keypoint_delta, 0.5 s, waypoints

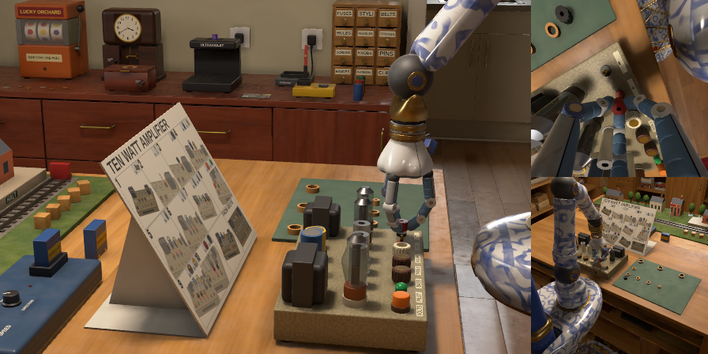R 235 494 1340, -1 100 0, 39 0 -92, 14, tips 0 -16 146, 13 7 146, -12 7 146. Base. Camera 594, 0 30 96, 100 0 0

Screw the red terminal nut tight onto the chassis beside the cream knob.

R501509499506500488495500514t500513493i486489491m514491492 B500500500
